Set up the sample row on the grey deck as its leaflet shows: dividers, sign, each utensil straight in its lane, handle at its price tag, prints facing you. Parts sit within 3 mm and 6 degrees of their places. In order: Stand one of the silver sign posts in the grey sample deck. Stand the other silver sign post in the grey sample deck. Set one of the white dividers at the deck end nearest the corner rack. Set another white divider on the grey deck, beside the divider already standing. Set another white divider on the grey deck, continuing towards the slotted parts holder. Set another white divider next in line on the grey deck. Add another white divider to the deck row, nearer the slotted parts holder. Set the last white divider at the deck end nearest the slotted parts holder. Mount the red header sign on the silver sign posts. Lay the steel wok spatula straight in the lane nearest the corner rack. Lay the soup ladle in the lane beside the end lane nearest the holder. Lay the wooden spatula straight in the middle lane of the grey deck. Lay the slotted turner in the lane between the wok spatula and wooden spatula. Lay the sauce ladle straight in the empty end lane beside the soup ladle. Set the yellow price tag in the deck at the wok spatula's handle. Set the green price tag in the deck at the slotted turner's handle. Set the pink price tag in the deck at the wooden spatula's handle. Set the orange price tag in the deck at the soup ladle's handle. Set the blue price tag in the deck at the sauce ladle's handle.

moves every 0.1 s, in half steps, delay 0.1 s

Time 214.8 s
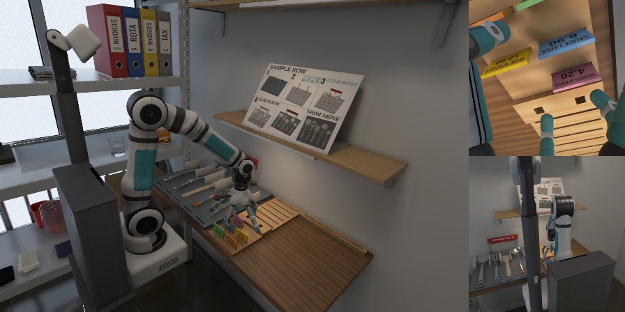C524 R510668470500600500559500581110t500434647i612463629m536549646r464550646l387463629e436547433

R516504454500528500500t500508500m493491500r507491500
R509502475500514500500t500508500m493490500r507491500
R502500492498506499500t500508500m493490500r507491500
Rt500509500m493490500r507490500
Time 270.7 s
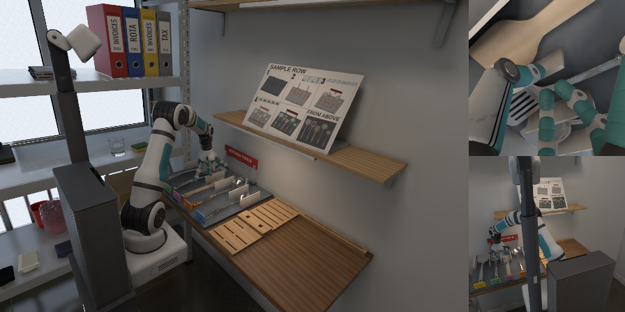C524 R470668572508599507434500575018t500483647i611464631m510514647r489514647l389463630e441563478

R482462471
R493464443494500506500
R518484423489500512500
R549504433494500506500
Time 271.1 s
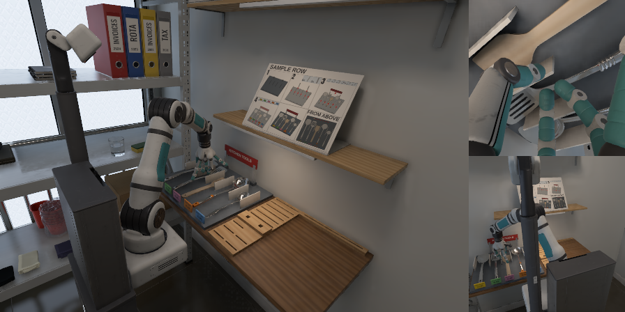C524 R468663564505600504434500575018t500483647i611464631m510514647r489514647l389463630e440559472

R566516455504500497500
R562520475506500494500
R547516490507502492500
R525508496
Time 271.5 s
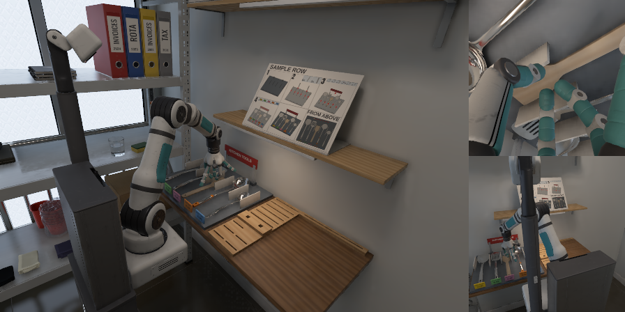C524 R481666555506600506434500575018t500483647i611464631m510514647r489514647l389463630e443557467

hold
hold
hold
R503514499
R504528500
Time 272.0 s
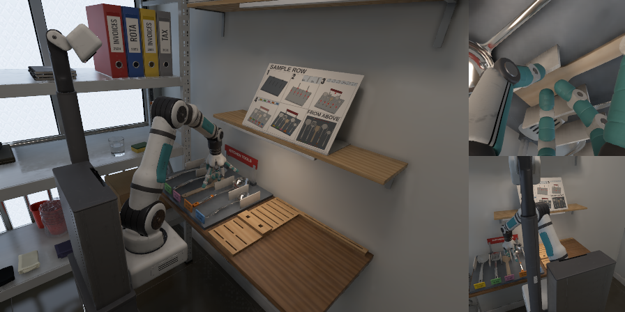C524 R483667555508599507435500576018t500483647i611464631m510514647r489514647l389463630e444558468

R504530500
R504522497
R504510493
R505502491
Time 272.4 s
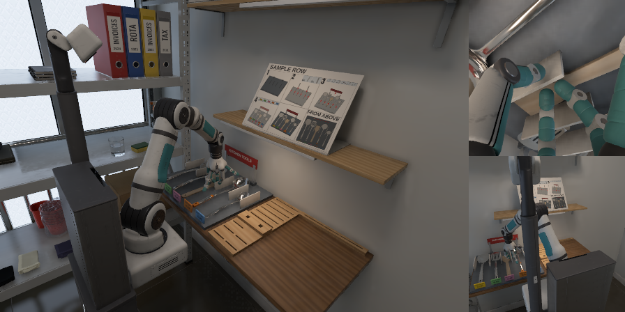C524 R484673556508599507435500576018t500483647i611464631m510514647r489514647l389463630e445559470

R506498490
R508498490
hold
R499496497
